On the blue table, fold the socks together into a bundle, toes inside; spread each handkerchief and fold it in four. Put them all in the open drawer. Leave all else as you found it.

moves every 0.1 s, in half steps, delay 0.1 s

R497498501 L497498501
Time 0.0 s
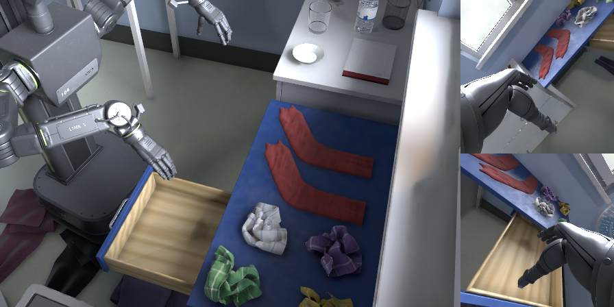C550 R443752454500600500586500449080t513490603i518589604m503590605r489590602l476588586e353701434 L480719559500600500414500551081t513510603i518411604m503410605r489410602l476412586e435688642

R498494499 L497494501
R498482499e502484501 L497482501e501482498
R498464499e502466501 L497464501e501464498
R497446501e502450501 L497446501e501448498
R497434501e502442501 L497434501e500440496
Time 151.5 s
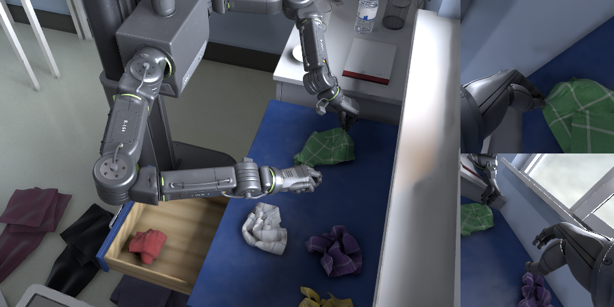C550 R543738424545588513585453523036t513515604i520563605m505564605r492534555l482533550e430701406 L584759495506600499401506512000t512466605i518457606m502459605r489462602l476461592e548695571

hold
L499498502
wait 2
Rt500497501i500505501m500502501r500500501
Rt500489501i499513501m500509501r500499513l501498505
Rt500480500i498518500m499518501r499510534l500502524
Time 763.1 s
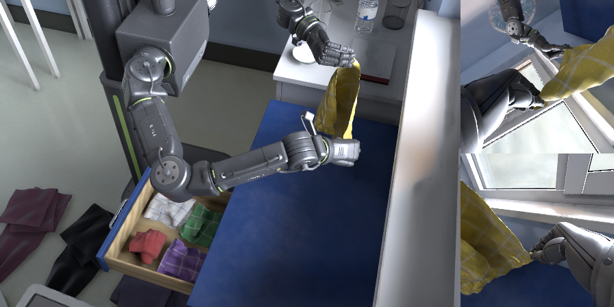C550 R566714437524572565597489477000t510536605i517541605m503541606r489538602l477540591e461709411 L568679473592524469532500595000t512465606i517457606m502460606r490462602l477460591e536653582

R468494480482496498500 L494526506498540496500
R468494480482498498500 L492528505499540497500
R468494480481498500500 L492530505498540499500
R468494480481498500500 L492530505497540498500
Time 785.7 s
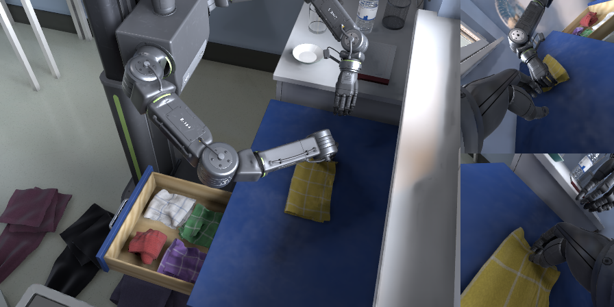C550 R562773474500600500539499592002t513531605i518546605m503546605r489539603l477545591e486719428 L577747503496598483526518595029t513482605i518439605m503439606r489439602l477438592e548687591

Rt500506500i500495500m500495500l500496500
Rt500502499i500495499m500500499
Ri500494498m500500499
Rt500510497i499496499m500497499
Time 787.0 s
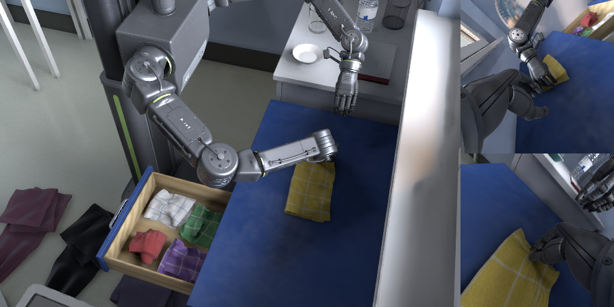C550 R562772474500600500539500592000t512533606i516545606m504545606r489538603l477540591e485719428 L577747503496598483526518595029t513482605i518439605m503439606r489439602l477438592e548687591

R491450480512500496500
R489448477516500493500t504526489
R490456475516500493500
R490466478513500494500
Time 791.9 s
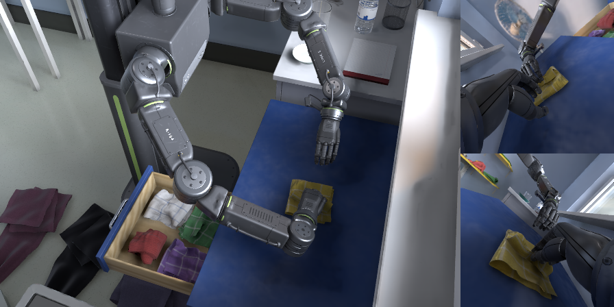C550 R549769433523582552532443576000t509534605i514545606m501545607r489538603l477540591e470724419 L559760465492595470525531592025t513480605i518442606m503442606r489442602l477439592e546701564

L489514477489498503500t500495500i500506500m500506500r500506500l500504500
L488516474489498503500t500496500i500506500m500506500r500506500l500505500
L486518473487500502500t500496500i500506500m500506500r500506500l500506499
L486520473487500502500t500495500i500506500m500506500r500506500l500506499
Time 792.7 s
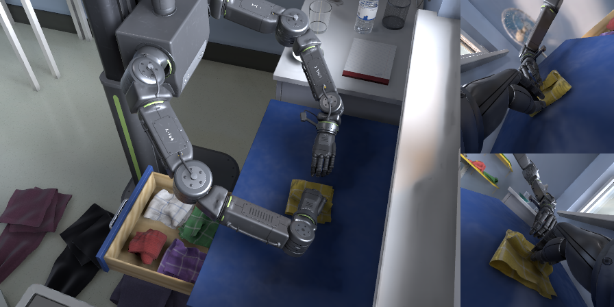C550 R549769433523582552532443576000t509534605i514545606m501545607r489538603l477540591e470724419 L555766456489590458524543587000t513469605i518455606m503456606r489456603l477451592e543712560

L490526482i500503499
L492526486t500493498i500504499m500503499
L494520491497500501500t500495498i500502499m500501499
L498512496t501494498i500504499m500503500r500502500
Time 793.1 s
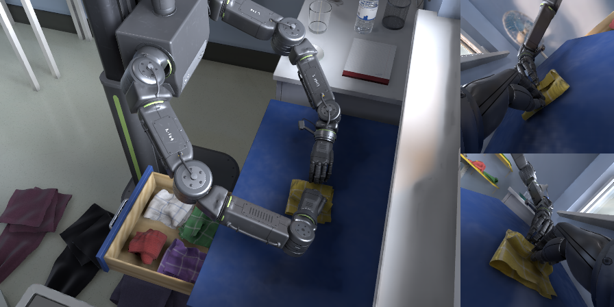C550 R549769433523582552532443576000t509534605i514545606m501545607r489538603l477540591e470724419 L554771452488588455523547585000t512466605i518458605m503459605r489458603l477456592e540718556

Lt501488496i499509497m501504499r500504500l500504500
Lt502481492i498512495m501507498
Lt503479491i498513494m501506497
Li499513494
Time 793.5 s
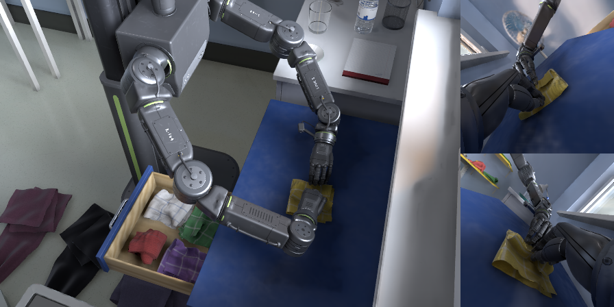C550 R549769433523582552532443576000t509534605i514545606m501545607r489538603l477540591e470724419 L554772452487588454523547585000t511464604i516459605m504461605r489461603l476460592e539720555

Lm500506496
L498498503m500506497
L498500503t504480491
hold
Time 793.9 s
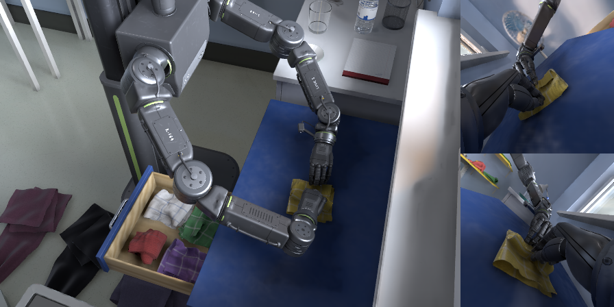C550 R549769433523582552532443576000t509534605i514545606m501545607r489538603l477540591e470724419 L554772452487588454523547585000t511463604i517458605m503461605r489461603l477460592e539720555

L499502502
L499502502
hold
L498502503
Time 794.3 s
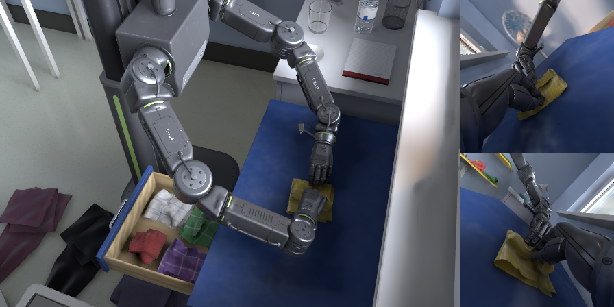C550 R549769433523582552532443576000t509534605i514545606m501545607r489538603l477540591e470724419 L554773452487588454523547585000t511463604i517458605m503461605r489461603l477460592e539720555

L498502503
hold
L499502502
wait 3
R499494502493500503500t506522492i502486495m503493497r500504500l499503501
R499492502487500506500t504502499i503500500m501507500r499513502l496512503
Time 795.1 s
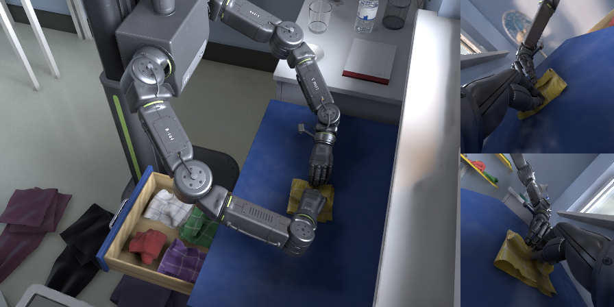C550 R549769433523582552532443576000t509534605i514545606m501545607r489538603l477540591e470724419 L554773452488588454523547585000t511462604i517458605m503461605r489462603l477460592e539721555

R499490502481500507500t504479500i503523501m501524500r498529501l498529502
R499488502480500509500t504472499i502527500m501526499r498532500l501529500
R499490502479500508500t502471498i502528498m501522498r500522498l503518499
R498490503479500508500t500484498i501516497r502512498l502509498
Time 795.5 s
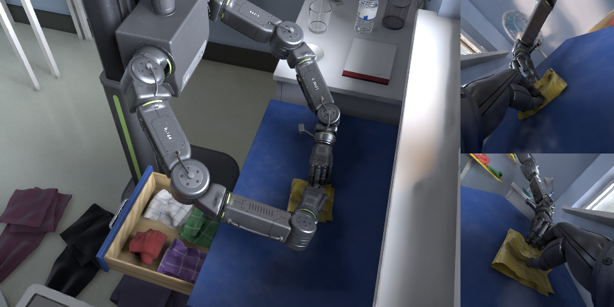C550 R549768433519588544534452581037t513515606i516564608m503567607r487567604l475568594e469721417 L554773452488588454523547585000t511462604i517458605m503461605r489462603l477460592e539721555

R500492504478500510500i501506498m500504499r502504499l502505498
R499492506478500510500t500499500
R500492507479500508500l501503499
R499494509479500508500
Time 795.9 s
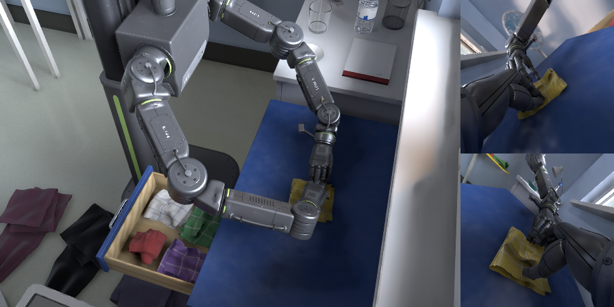C550 R549767433514593533537464586056t513505604i518573605m503573605r489573602l478572592e467718416 L554773452488588454523547585000t511462604i517458605m503461605r489462603l477460592e539721555

R499494509480498509500
R499494509480498509500
R502494508479498508500
R500494507479500508500
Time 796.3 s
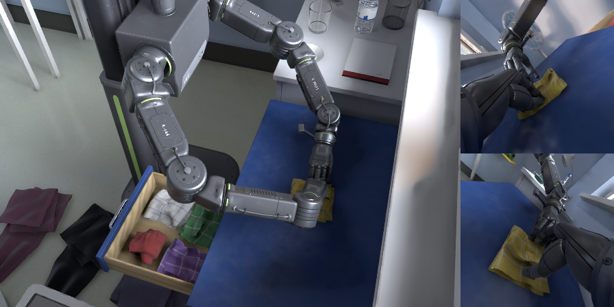C550 R549767434509597522537476590055t513505604i518573605m503573605r489573602l477575592e467715415 L554773452488588454523547585000t511462604i517458605m503461605r489462603l477460592e539721555

R500496507478500510500
R500498507478500510500e512474500
R500500507478500510500
R500500507480498509500
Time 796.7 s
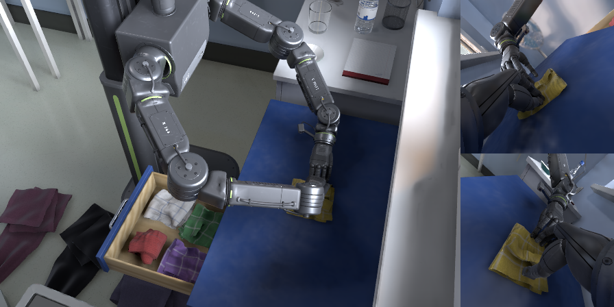C550 R549767434504599509538490592055t513505604i518573605m503573605r489573602l477575592e468712414 L554773452488588454523547585000t511462604i517458605m503461605r489462603l477460592e539721555

R500500504487500506500
hold
R499498502497500501500
hold
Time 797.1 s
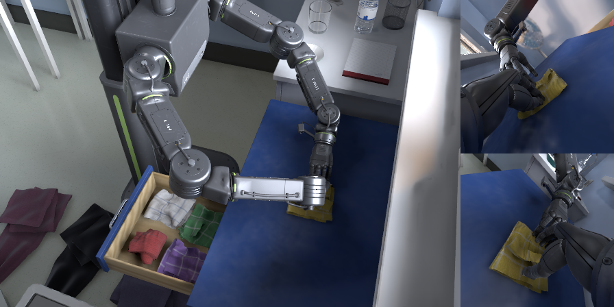C550 R549767435500600502538498592055t513505604i518573605m503573605r489573602l477575592e470709414 L554773452488588454523547585000t511462604i517458605m503461605r489462603l477460592e539721555

hold
R498502503495498504500
R495508504490498508500
R493516503487496510500
R490522501488496509500
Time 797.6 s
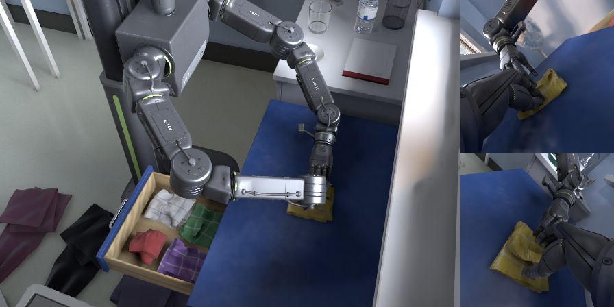C550 R548767435499600500538500593055t513505604i518573605m503573605r489573602l477575592e471709415 L554773452488588454523547585000t511462604i517458605m503461605r489462603l477460592e539721555

R487524494491498506500
R485520486
R486512477
R486504473
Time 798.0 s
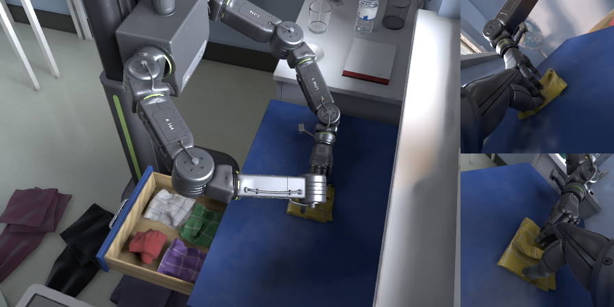C550 R547771433494600495536507593055t513505604i518573605m503573605r489573602l477575592e471709415 L554773452488588454523547585000t511462604i517458605m503461605r489462603l477460592e539721555

R487500468
R487498468
R486498466
R486498466
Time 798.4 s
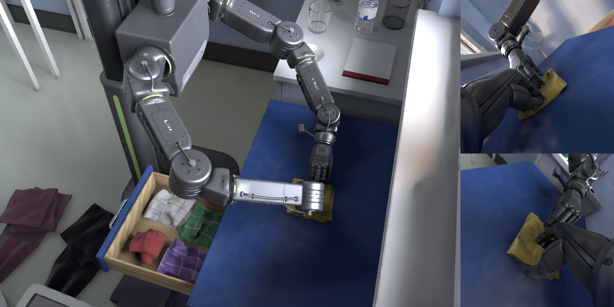C550 R545772428494600494536507593055t513505604i518573605m503574605r489573602l477575592e470710414 L554773452488588454523547585000t511462604i517458605m503461605r489462603l477460592e539721555

R486500466
R488500467
R487498468
R488498467m500499500
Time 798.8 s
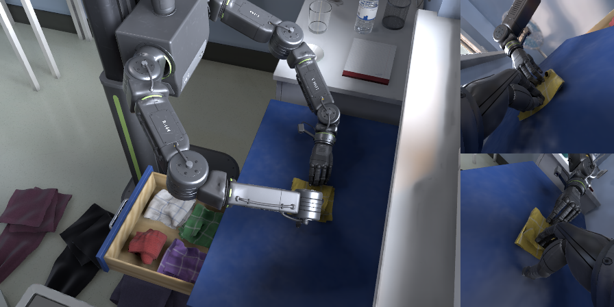C550 R543772423494600495536507593056t513505604i518574605m503574605r489574602l477575592e468710414 L554773452488588454523547585000t511462604i517458605m503461606r489462603l477460592e539721555

R488498467
R488498467
R487496468
R488492469
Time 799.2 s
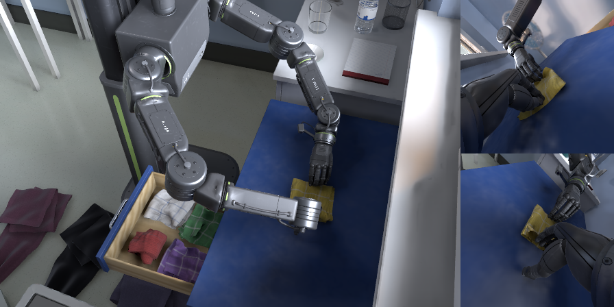C550 R541772417494600495536507593055t513505604i518573605m503573605r489574602l477575592e467710413 L554773452488588454523547585000t511462604i517458605m503461606r489462603l477460592e539721555

R488484474
R492476479e501486498
R494470487e502480497
R497466493e502476497
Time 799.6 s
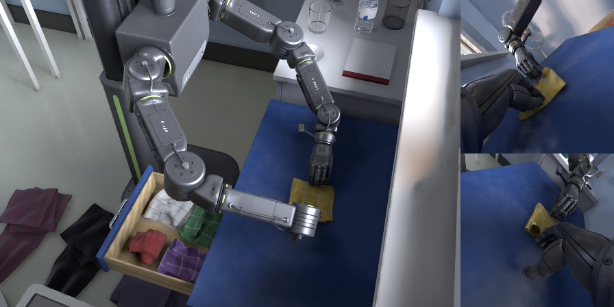C550 R539770412494600495536507593055t513505604i518573605m503573605r489574602l477575592e467709413 L554773452488588454523547585000t511462604i517458605m503461605r489462603l477460592e539721555

R498470499e499478497
R497476501e504482498
R499484502
hold
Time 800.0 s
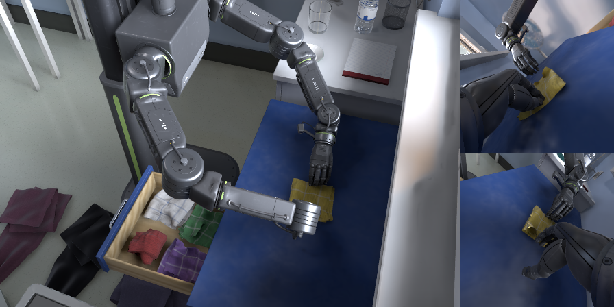C550 R539765411494600494536507593055t513505604i518573605m503573605r489574602l477575592e466705412 L554773452488588454523547585000t511462604i517458605m503461606r489462603l477460592e539721555

hold
hold
R501490510501500498500t500503500i500497500m500497500r500497500l500498500
R502480520502500497500t500509500i500491500m500492500r500492500l500493500
